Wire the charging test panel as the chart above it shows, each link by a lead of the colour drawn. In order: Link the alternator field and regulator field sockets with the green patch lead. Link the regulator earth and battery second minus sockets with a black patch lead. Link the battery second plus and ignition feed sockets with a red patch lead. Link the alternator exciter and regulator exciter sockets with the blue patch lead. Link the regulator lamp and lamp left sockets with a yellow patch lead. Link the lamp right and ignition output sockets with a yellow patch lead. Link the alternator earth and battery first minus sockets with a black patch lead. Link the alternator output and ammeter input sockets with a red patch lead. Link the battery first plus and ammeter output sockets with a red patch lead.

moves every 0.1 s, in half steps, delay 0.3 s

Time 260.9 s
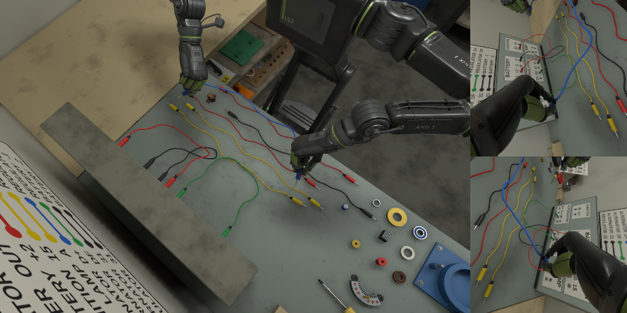C567 R458678383452584476551505414000t515537625i517559626m506545563r490543556l478542551e433630481 L534679317483584449592496462000t515464625i517442626m507455563r490457556l478458551e638638337

R517528403494476502500 L454522458496526506500
R523536405496482502500e517514409 L456528462496518504500
R525542407498490502500e525516403 L458536466498510502500
R527548411 L458542468500506500500t502487496i501514495
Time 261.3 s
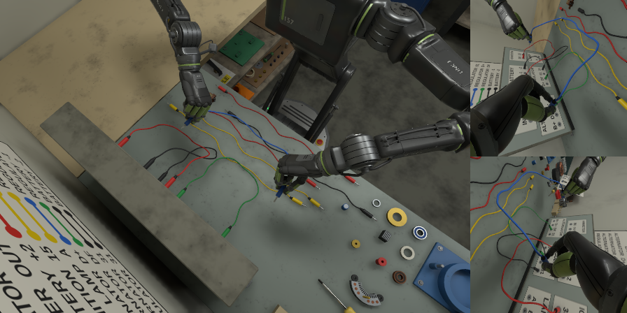C567 R460682359455580460568501427000t515537625i517559626m506545563r490543556l478542551e433632463 L522682305466580451582500443000t515463625i517442627m507455563r490457556l478458551e629638332

R526558415 L460548470t502491497i500510497
R518562419 L458550470t502492497i500509497
R508564422498500500500 L458554468t502490497i502510497m500500501r500500501
R494560432 L456552464t501491497i502510497l501501501
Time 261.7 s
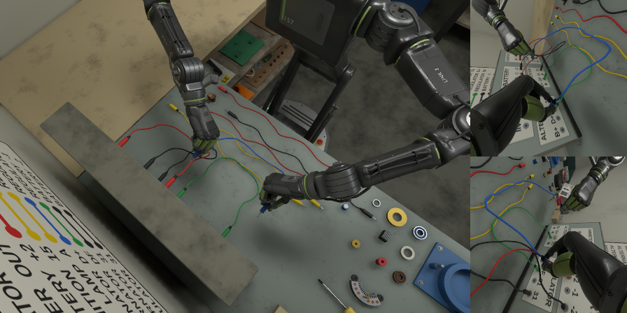C567 R466691338458579455574501433000t515537625i517559626m506545563r490543556l478542551e439636443 L513691296460579453577501436000t515464625i517442626m507455563r490457556l478458551e617642328

R479550445 L458544462t501489497i502511497e436532497
R472536462500500500500 L468530468t501488496i502512496r500500499l501500500e446522499
R475522477 L477518479t501487496i502514495m500500499e456518500
R485510489t502513496i501487496 L485508487t501488496i501512496l500499499e470516502
